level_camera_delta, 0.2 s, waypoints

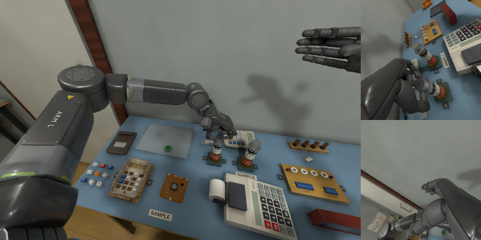R 262 62 282, -99 3 17, 17 1 99, 96, tips 15 -12 123, 21 106 124, 4 106 125, -13 107 122, -28 104 102. L 147 423 365, -1 100 0, -100 -1 -2, 21, tips 17 -21 107, 17 -72 108, 7 -43 74, -10 -40 66, -21 -39 59. Camera 567, -1 65 76, 100 2 0

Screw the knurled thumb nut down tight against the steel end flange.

R500500500500500500500 L500499500500466500501t501500500m500500500l500500500
